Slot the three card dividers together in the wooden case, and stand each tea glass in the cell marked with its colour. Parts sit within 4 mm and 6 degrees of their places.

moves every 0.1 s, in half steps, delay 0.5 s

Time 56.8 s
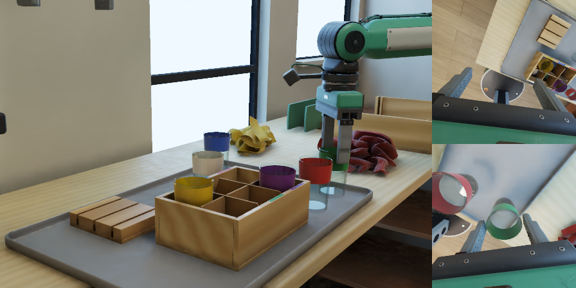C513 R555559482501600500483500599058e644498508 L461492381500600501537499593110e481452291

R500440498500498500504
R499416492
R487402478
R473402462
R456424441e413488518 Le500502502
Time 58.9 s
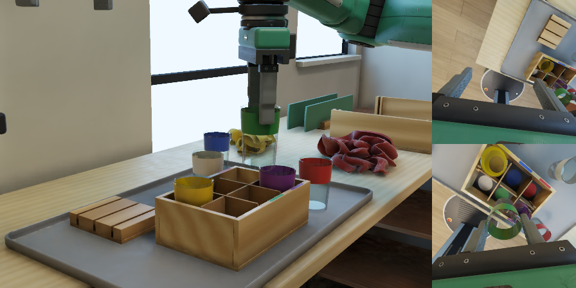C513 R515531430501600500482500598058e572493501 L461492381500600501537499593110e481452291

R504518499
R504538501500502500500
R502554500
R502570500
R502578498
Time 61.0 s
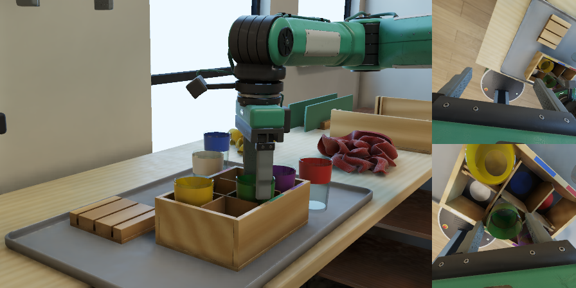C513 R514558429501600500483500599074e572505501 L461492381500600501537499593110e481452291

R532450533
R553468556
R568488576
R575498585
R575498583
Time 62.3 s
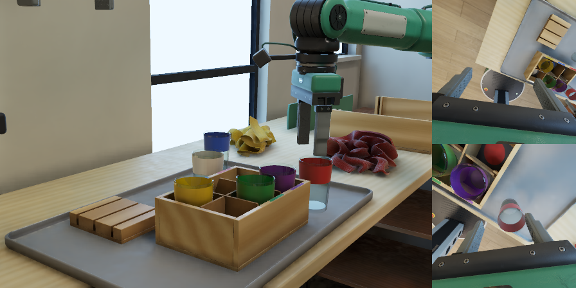C513 R541549459501600500483501599074e615500512 L461492381500600501537499593110e481452291

R502504498
R502514498
R500528498
R500536498
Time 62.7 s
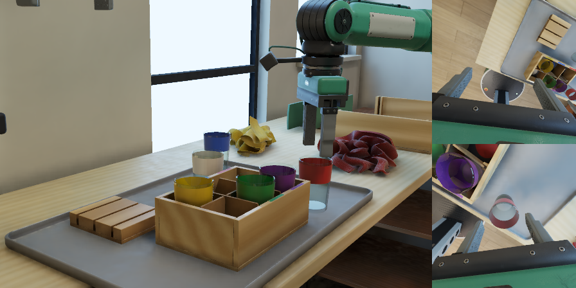C513 R543550462501600500483501599074e621500511 L461492381500600501537499593110e481452291

R500532498
R500520498
R501508496
hold
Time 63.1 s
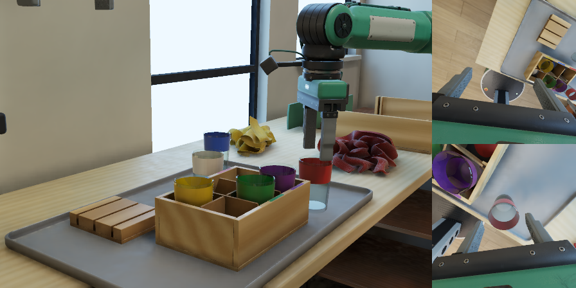C513 R543553462501600500483500599074e621500511 L461492381500600501537499593110e481452291

hold
hold
R502498498500500500479
hold
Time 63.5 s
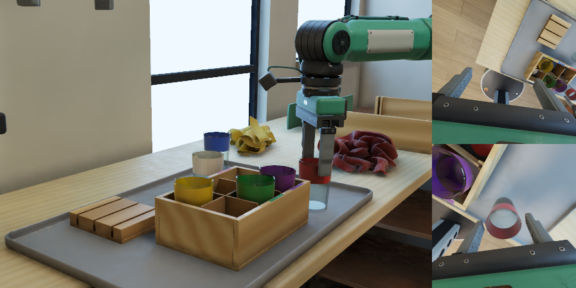C513 R543559462501600500483500599074e621502511 L461492381500600501537499593110e481452291

hold
R500498498
R500492498
R500482498502498500492
R500462498
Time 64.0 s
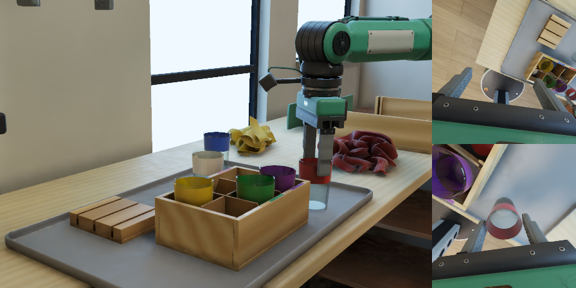C513 R543559462501600500483501599058e621502511 L461492381500600501537499593110e481452291

R497440495
R489422494
R477412491
R461414487e443474500 Le499500504
R442424480e424472497
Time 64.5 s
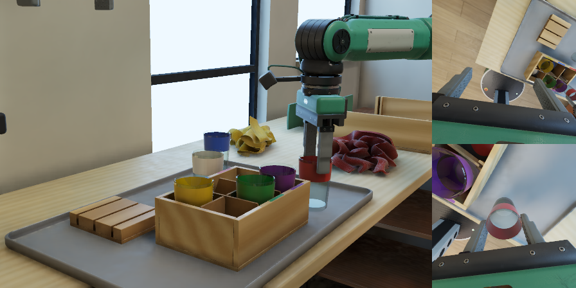C513 R543558462501600500482500598058e621502511 L461492381500600501537499593110e481452291

R427446476
R413468472
R413486472
R421498475500500502500
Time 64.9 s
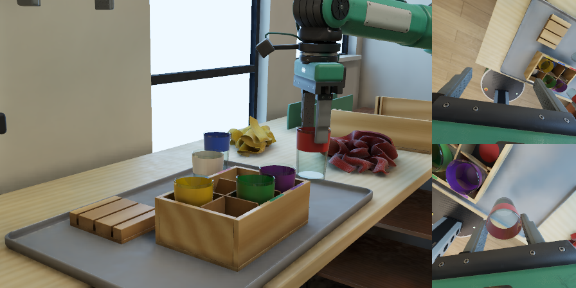C513 R541545461501600500482500598058e617499512 L461492381500600501537499593110e481452291

R438502479
R464506485
R483506492
R494502497
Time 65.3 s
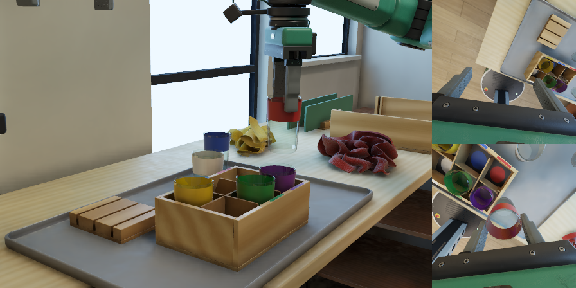C513 R525531456501600500482500598058e598494510 L461492381500600501537499593110e481452291

hold
hold
R502506498
R502518498
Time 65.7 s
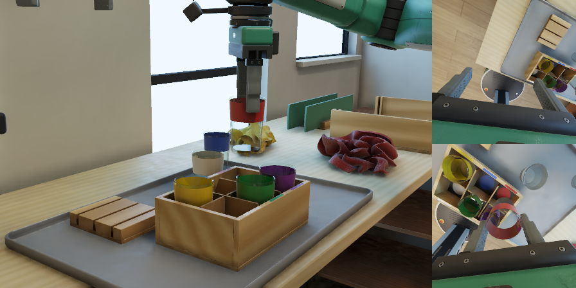C513 R511531452501600500482500598058e584494506 L461492381500600501537499593110e481452291

R502536498
R502554498
R502570498e504528501
R502578498e504526501
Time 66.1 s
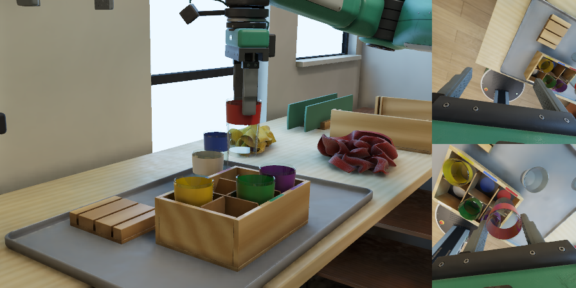C513 R510532452501600500482500598058e584494506 L461492381500600501537499593110e481452291

R500568498
R500554498
R500532498
R502520498
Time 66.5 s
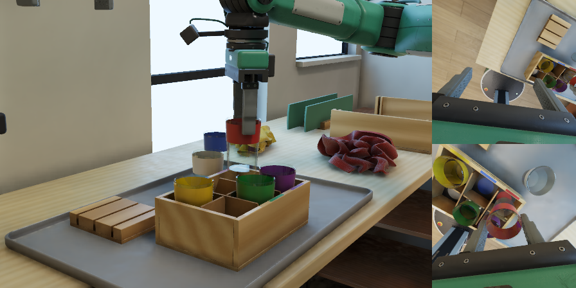C513 R510540452501600500482500598058e584498506 L461492381500600501537499593110e481452291

R502506498
hold
hold
R502498498500502500516
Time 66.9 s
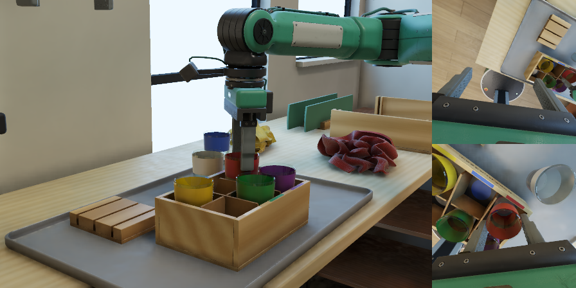C513 R510556452501600500482500598058e585503506 L461492381500600501537499593110e481452291

hold
R500498498500500500500
hold
hold
hold
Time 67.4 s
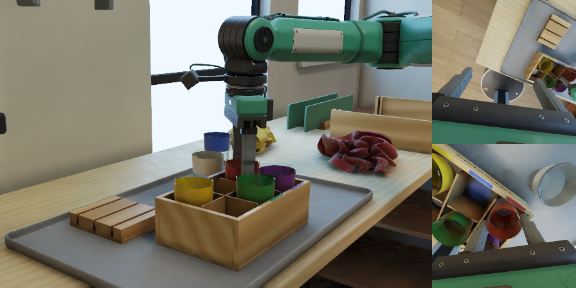C513 R510558452501600500482500598058e586504506 L461492381500600501537499593110e481452291

hold
R502498498
R502492498
R502480498
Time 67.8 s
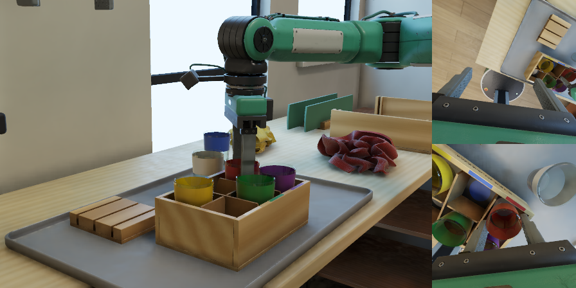C513 R510558452501600500483500598058e586505506 L461492381500600501537499593110e481452291

R499464506
R497450522
R493454550
R487476579
R482494600e527494508
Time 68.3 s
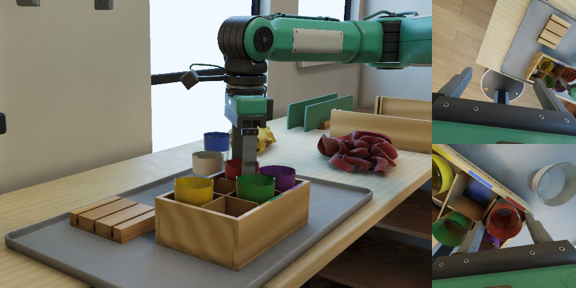C513 R510558452501600500483500598074e586504507 L461492381500600501537499593110e481452291

R481500606e520492505
R481498604
R481498604
R481498604
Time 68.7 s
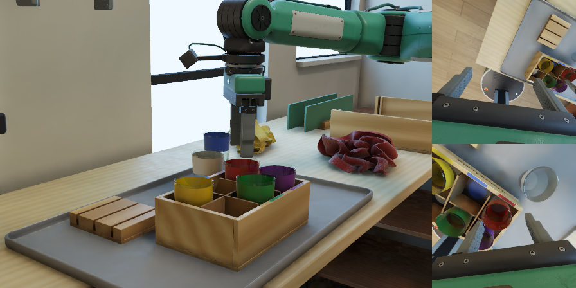C513 R509549458501600500482500598074e588501507 L461492381500600501537499593110e481452291

R481498604
R482500599
R483502591
R486506569
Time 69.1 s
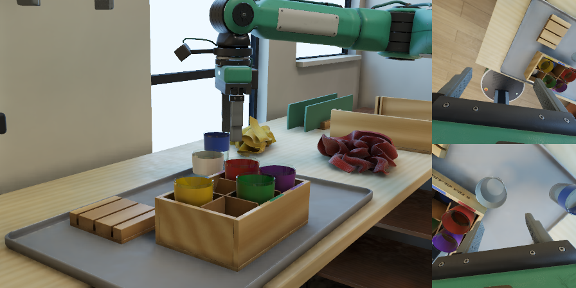C513 R505548480501600499482501598074e593500509 L461492381500600500537499593110e481451291

R490508543
R495506520
R499502506
hold
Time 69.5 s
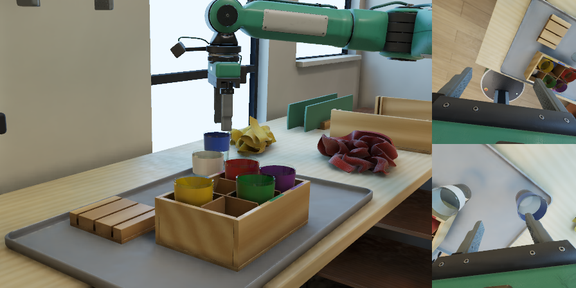C513 R501549503501600499482501598074e594500509 L461492381500600501537499593110e481451291

hold
hold
hold
hold
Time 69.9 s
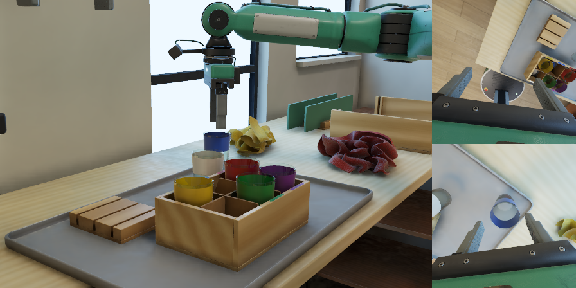C513 R499551514501600499482501598074e592501508 L461492381500600501537499593110e481451291

R500494498
hold
R501496496
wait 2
R502504498
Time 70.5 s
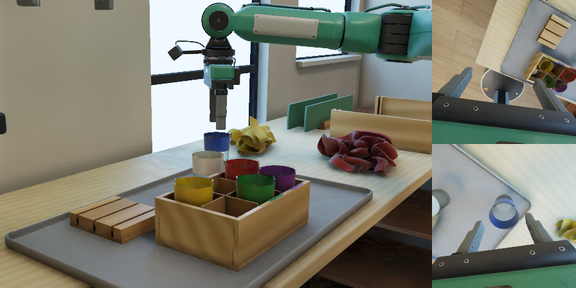C513 R499551514501600500483500598074e592501508 L461492381500600501537499593110e481451291

R502514498
R500528498
R500536498
R502530498
R502520498
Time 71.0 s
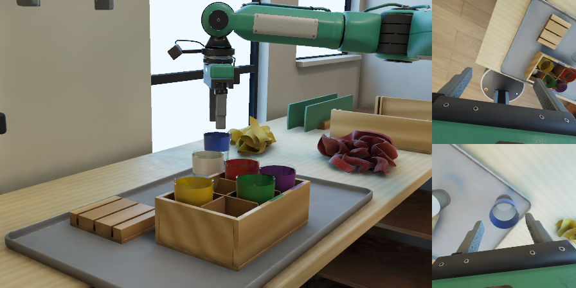C513 R499551514501600500483500598074e592501508 L461492381500600501537499593110e481451291

hold
hold
hold
R501498496500500500479
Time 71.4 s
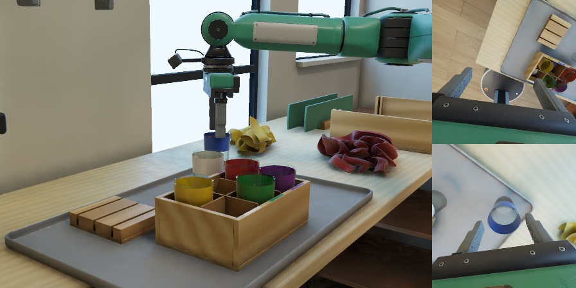C513 R499556514501600500483500598074e592503508 L461492381500600501537499593110e481451291

hold
hold
hold
R500490498
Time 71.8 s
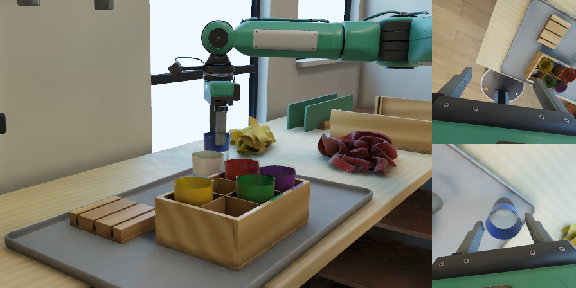C513 R499559514501600500483500598074e592504508 L461492381500600501537499593110e481451291

R500478498502500500493
R503456494
R503432490500500500504
R503414478
R502406458e488468498
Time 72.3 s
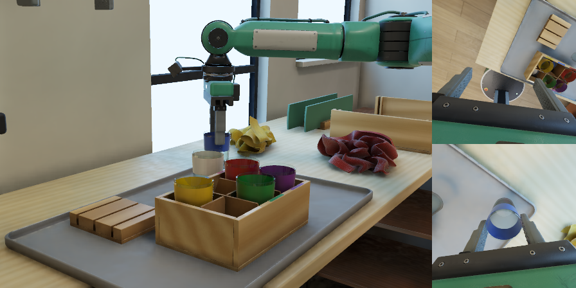C513 R499559514501600500483501598058e592504508 L461492381500600501537499593110e481451291

R503414438e486466498
R503430418
R503452404
R502472395
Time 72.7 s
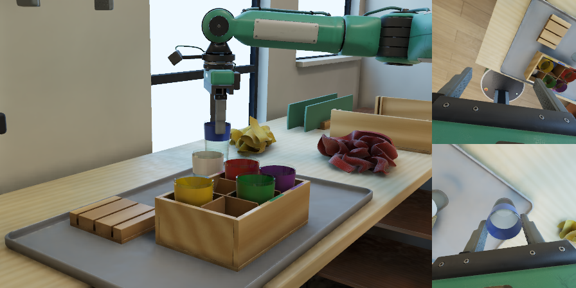C513 R499551514501600500483500598058e592502508 L461492381500600500537499593110e481451291

R503486391
R505494390
R505496390e465494487
R503498391
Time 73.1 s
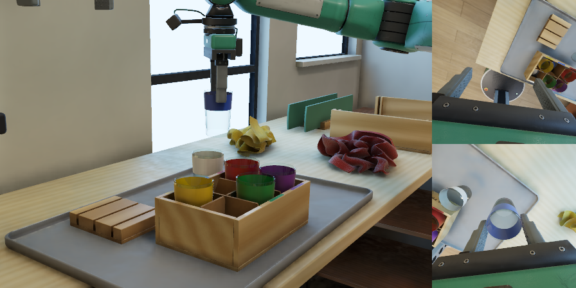C513 R499534501501600500483500598058e591496508 L461492381500600501537499593110e481451291

R503496389
R503498387
R505500394
R503500404
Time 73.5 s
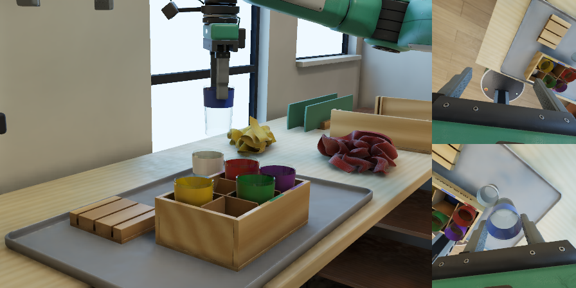C513 R500530479501600500483500598058e586495507 L461492381500600500537499593110e481451291

R503502424
R503504450
R504506474
R503502490
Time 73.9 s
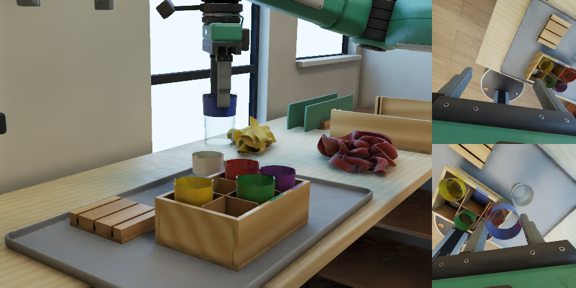C513 R500530456501600501483500598058e577495504 L461492381500600500537499593110e481451291

hold
hold
R500496498
hold
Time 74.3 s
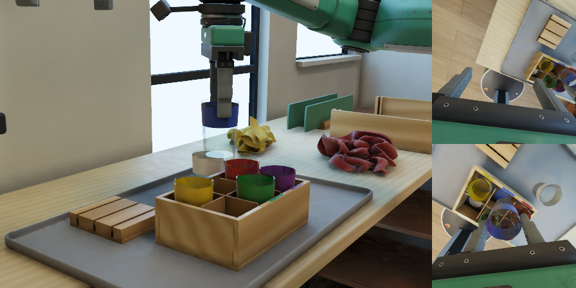C513 R500531440501600500483500598058e568495499 L461492381500600501537499593110e481451291

R500502498
R502512498e500504500
R502528498498500502500e506510503
R502546498
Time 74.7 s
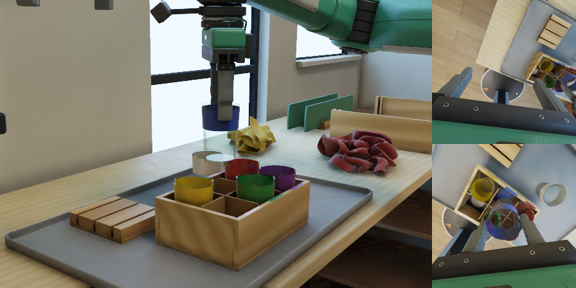C513 R501532438501600500483500598058e568496499 L461492381500600501537499593110e481451291

R502564498500500500500
R500576498
R500574498
R502562498
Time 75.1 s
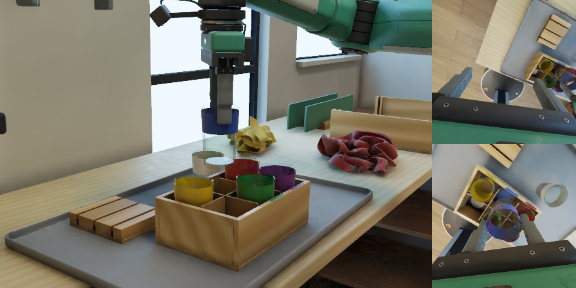C513 R500534438501600500482500598058e568496499 L461492381500600501537499593110e481451291

R502542498
R502526498
R502514500
hold
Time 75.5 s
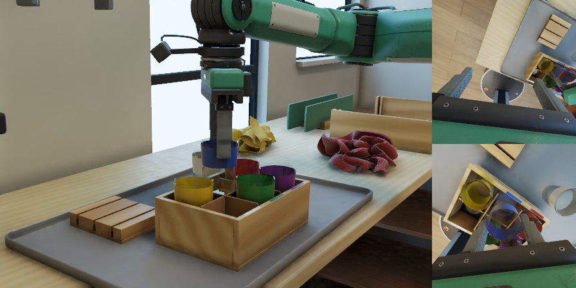C513 R500548438501600499483501598058e569502500 L461492381500600501537499593110e481451291

R500498498
hold
hold
R502498498500500500516
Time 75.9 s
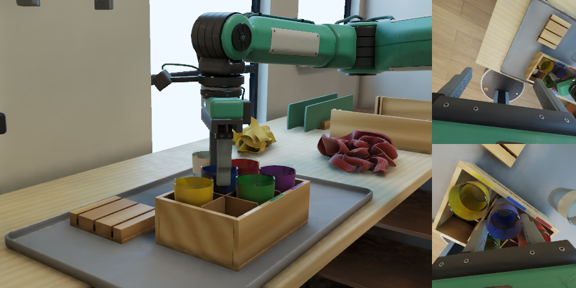C513 R500557438500600500483501598058e570507500 L461492381500600501537499593110e481451291

hold
hold
hold
R502492498
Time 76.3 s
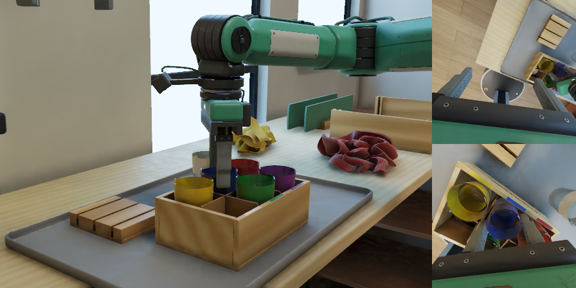C513 R500558438500600499483501598058e570508500 L461492381500600501537499593110e481451291

R502482498
R499466504e492480497
R498450512502500498500e499472504
R495454536e509476507
R491474565500500500500e526490514
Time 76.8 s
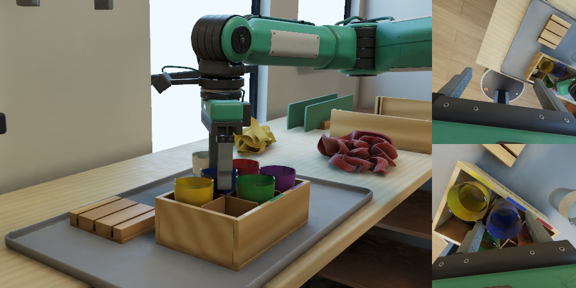C513 R500558438500600499483501598074e570508500 L461492381500600501537499593110e481451291

R486492589e534494517
R487500597
R485502591
R487504579
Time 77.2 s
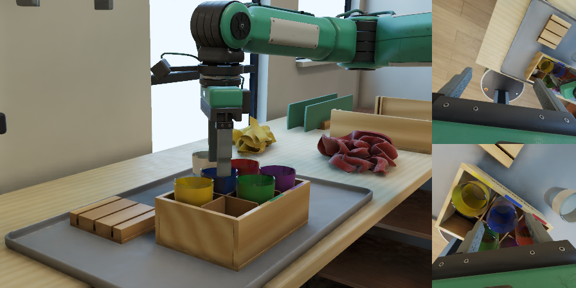C513 R500551440501600500483500598074e570504500 L461492381500600501537499593110e481451291

R492506559
R495508536
R498506516
R499502504
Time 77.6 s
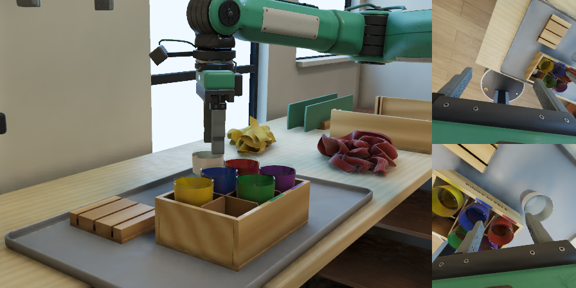C513 R497548457501600499482501598074e577502503 L461492381500600501537499593110e481451291

hold
hold
R500504498
R500514498
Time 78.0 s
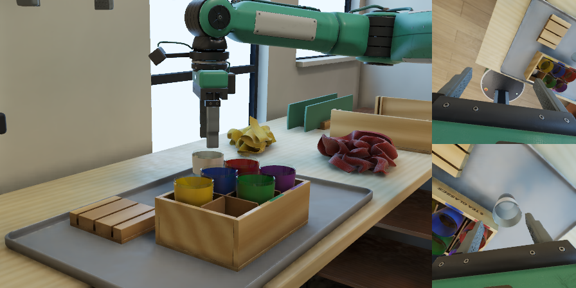C513 R495550470501600499482501598074e581502505 L461492381500600501537499593110e481451291

R502528498
R502536498
R502530498
R500520498
hold
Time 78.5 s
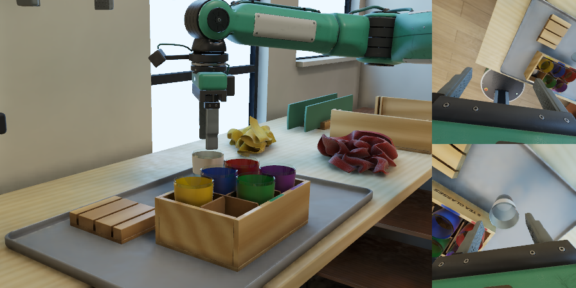C513 R495551471501600500483500598074e581503505 L461492381500600501537499593110e481451291

hold
hold
R502498498500500500480
hold
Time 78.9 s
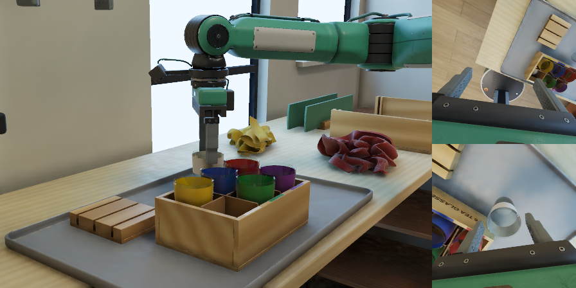C513 R495558471501600500483500598074e582506505 L461492381500600501537499593110e481451291

hold
R500498498502500500495
hold
R502498498500500500500
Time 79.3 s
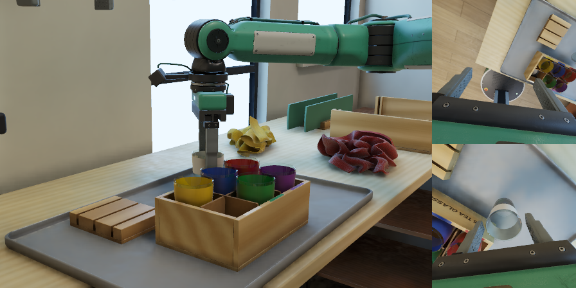C513 R495559471501600500483500598074e582506505 L461492381500600501537499593110e481451291

R502492498
R502480498
R501456496e494480499
R501432494e490466499
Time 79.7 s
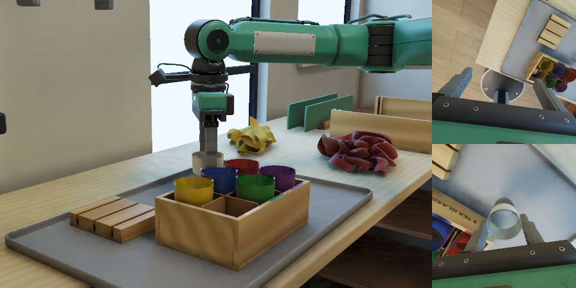C513 R495559471501600500483500598057e582506505 L461492381500600501537499593110e481451291

R502410486
R506402475
R510404457
R513416435
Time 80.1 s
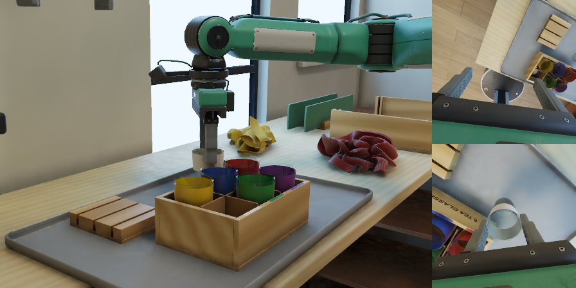C513 R495557471501600500483500598057e582506505 L461492381500600501537499593110e481451291

R515436417
R517456403
R518474398e457478478
R519488394e461464478
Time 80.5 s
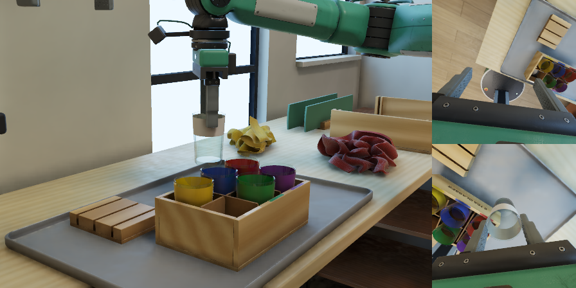C513 R495538468501600500483500598057e580498505 L461492381500600500537499593110e481451291

R519496392e455470474
R521500392e450482469
R520506398
R517516409
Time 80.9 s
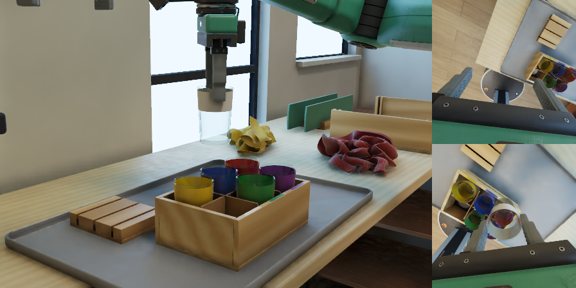C513 R499526450501600500483500598057e573493502 L461492381500600501537499593110e481451291

R513524433
R507526463
R504518486
R503508496
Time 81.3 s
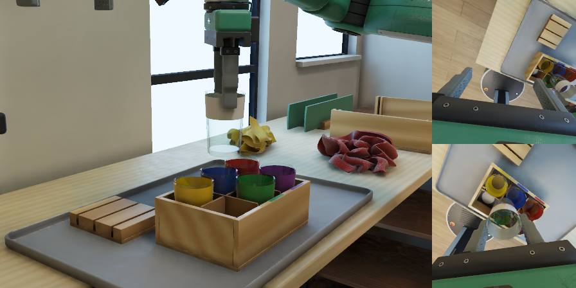C513 R502526427501600501483500598057e564487496 L461492381500600501537499593110e481451291

hold
hold
hold
hold
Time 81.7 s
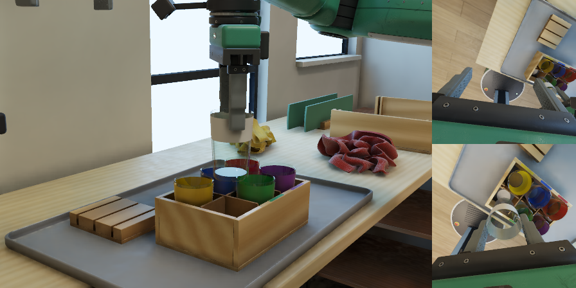C513 R504531415501600500483500598057e556488491 L461492381500600501537499593110e481451291

R502498500
R504498503
hold
R502498500
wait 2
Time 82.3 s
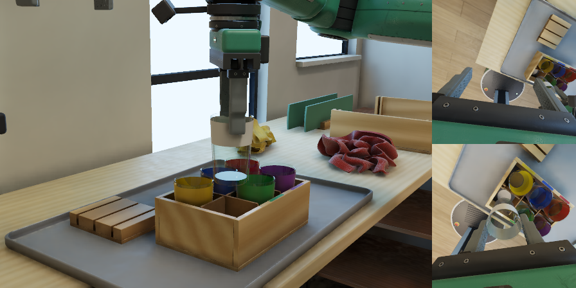C513 R504532415501600500483500598057e556489491 L461492381500600501537499593110e481451291

R502508498
R502520498502500502500
R502538498
R500554498
R500570498
